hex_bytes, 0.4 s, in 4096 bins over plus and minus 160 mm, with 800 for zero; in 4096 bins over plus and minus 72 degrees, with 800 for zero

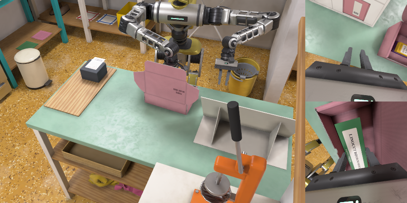R 72 946 1136, 0 100 1, -43 1 -90, 54. L 347 936 1118, -11 90 -43, -97 0 25, 25. Base. Camera 1062, -2 69 72, 100 2 0

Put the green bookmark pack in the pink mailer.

83581B81A800800800997800800800800800800C62800800800
